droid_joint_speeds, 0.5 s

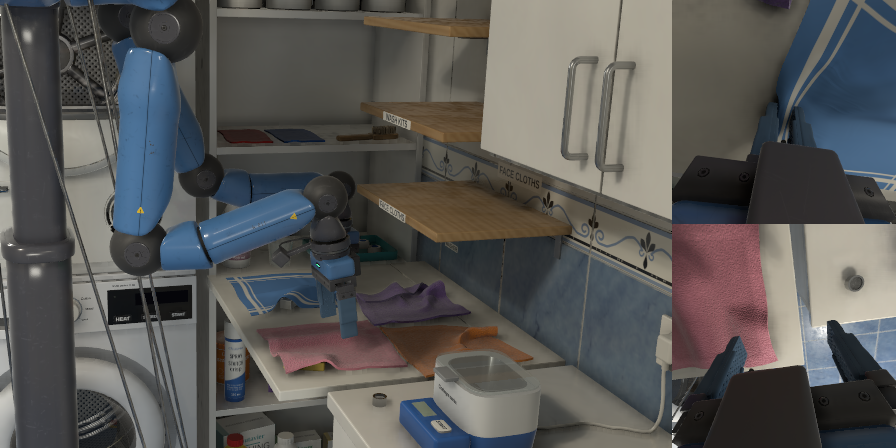R joints 14 -13 126 2 -104 -13, 362 -280 112, 14 0 -99, 0 -100 0, 94. L joints 0 19 71 0 -90 -90, 545 214 13, -1 0 -100, -100 0 1, 17. Torso joints 804. Base. Camera -193 -1688 677, 35 90 -25, 94 -35 3

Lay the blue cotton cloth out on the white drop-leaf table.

[0.00, 0.00, 0.00, 0.00, 0.00, 0.00, 0.00, 0.00, 0.00, 0.00, 0.00, 0.01, 0.00, 0.89, 0.000, 0.000, 0.000, 0.000]
